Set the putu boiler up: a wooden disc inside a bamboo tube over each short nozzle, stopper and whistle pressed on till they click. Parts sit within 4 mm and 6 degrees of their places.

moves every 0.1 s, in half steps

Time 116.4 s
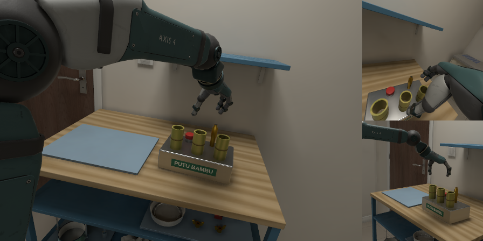C522 R529553404483591538588497547079t515500624i524594625m507594626e464507294

hold
hold
hold
hold
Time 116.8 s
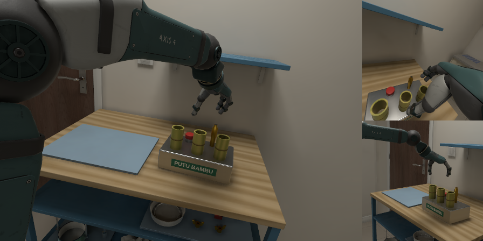C522 R529553404483591538588497547079t515500624i524594625m507594626e464507294

done
